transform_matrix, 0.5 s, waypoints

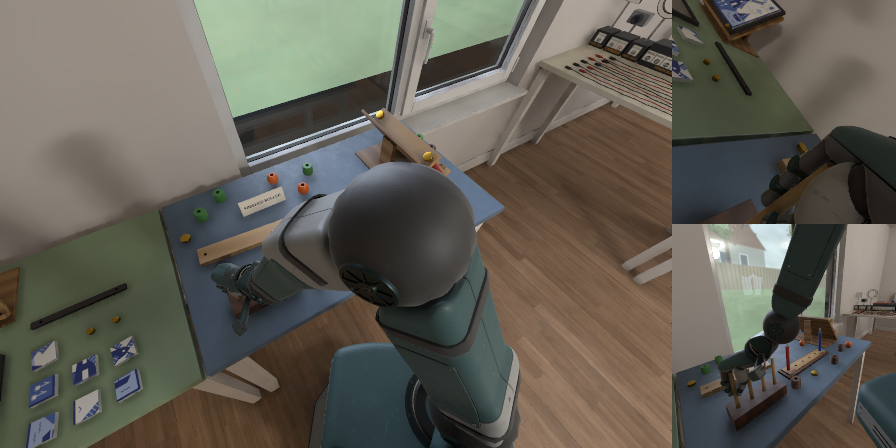R 245 468 880, 6 15 -99, 39 91 16, 3, tips 15 36 124, 25 54 126, 7 54 125. Base. Camera 12 183 1530, 58 8 -81, 13 -99 0
matrix: -0.919 0.390 0.065 0.245 0.395 0.906 0.150 0.468 0.000 0.164 -0.987 0.880; gripper: 0.003; thumb: 0.015 0.036 0.124; index: 0.025 0.054 0.126; middle: 0.007 0.054 0.125
base: 0.000 0.000 0.000

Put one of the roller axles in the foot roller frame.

matrix: -0.912 0.405 0.068 0.252 0.411 0.899 0.151 0.460 0.000 0.166 -0.986 0.990; gripper: 0.000; thumb: 0.016 0.046 0.121; index: 0.023 0.048 0.124; middle: 0.007 0.050 0.123
